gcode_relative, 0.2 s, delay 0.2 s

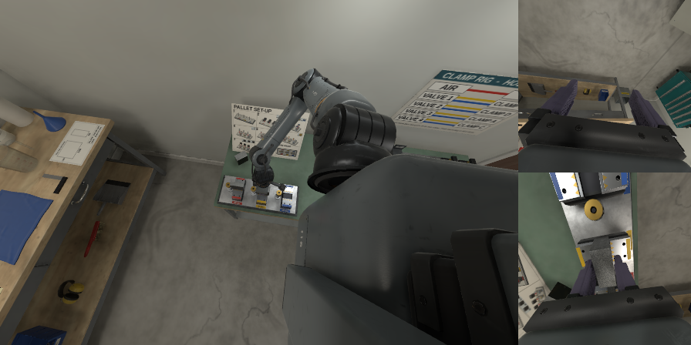R 192 -294 148, 0 0 -100, -2 100 0, 35. L 336 423 304, 36 22 -91, -14 97 18, 94. Base. Head -80 69. Camera 170 -55 998, 6 -36 -93, -98 -17 0

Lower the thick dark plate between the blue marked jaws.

T1 G91 G1 X1.1 Y-0.8 Z6.6 A0.0 B0.0 C0.0 S44.7
